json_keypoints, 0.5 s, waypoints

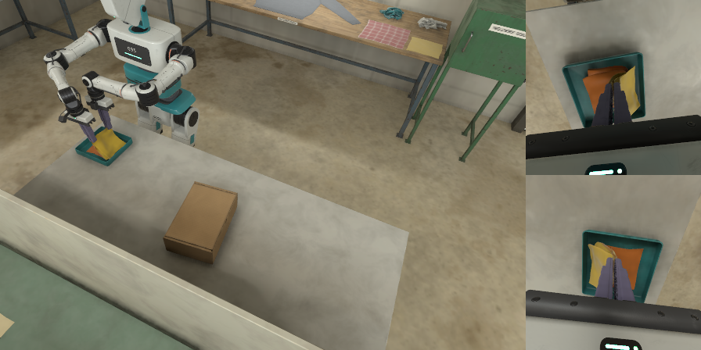R 506 -19 116, -6 9 -99, 2 -100 -9, 4. L 397 -21 116, 6 9 -99, -2 100 9, 4. Base. Camera 1283 1187 1327, -61 -24 -75, -44 90 7
{"right": {"points": [512.8, -30.6, 235.1, 505.5, -7.6, 117.0, 506.0, -31.4, 114.7]}, "left": {"points": [390.2, -32.9, 234.8, 397.1, -9.5, 116.7, 397.6, -33.5, 114.4]}, "base": [0.0, 0.0, 0.000]}

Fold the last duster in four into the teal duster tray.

{"right": {"points": [512.6, -63.8, 215.7, 505.7, -34.3, 99.1, 506.2, -56.9, 95.5]}, "left": {"points": [390.0, -64.3, 215.6, 397.3, -35.7, 98.7, 397.6, -57.7, 95.5]}}
